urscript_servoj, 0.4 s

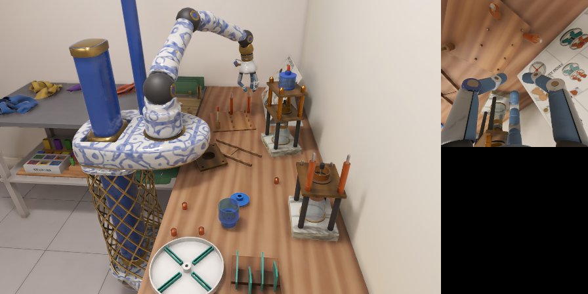R joints -82 53 -40 74 31 58 26, 385 493 189, 14 3 -99, 96 25 14, 32, tips 0 -24 147, 21 12 146, -21 12 146. Torso joints 587. Base. Camera 368 -997 762, -8 84 -53, 100 9 -1
servoj([-1.4248, 0.9241, -0.7004, 1.2970, 0.5332, 1.0075, 0.4503])
rq_move(198)
set_thumb([0.000, -0.024, 0.147])
set_index([0.021, 0.012, 0.146])
set_middle([-0.021, 0.012, 0.146])
set_torso([0.587])
set_base([0.000, 0.000, 0.0000])

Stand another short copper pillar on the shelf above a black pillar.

servoj([-1.3488, 1.1595, -0.6556, 0.8152, 0.5255, 1.1900, 0.6008])
set_base([0.000, 0.000, -0.0001])
